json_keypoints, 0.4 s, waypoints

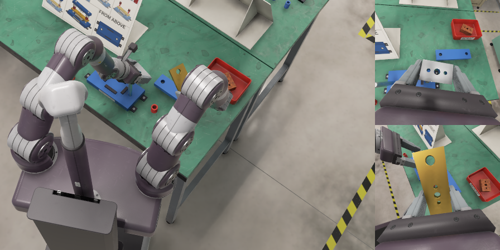R 405 -229 275, 46 46 -76, 71 -70 0, 56. L 490 -47 195, 51 -41 -76, -63 -78 0, 76. Base. Camera -488 -218 1802, 45 -2 -89, 17 -98 11
{"right": {"points": [350.3, -283.8, 366.3, 378.4, -202.0, 274.8, 432.3, -255.5, 275.0]}, "left": {"points": [429.2, 2.0, 286.1, 460.4, -84.6, 195.5, 520.4, -10.1, 195.4]}, "base": [0.0, 0.0, 0.000]}

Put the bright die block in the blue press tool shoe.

{"right": {"points": [349.1, -283.9, 368.2, 381.0, -205.5, 277.0, 427.8, -251.9, 277.3]}, "left": {"points": [428.3, 2.6, 287.7, 463.0, -80.1, 197.2, 516.5, -13.5, 197.2]}, "base": [-9.7, 3.8, 0.172]}
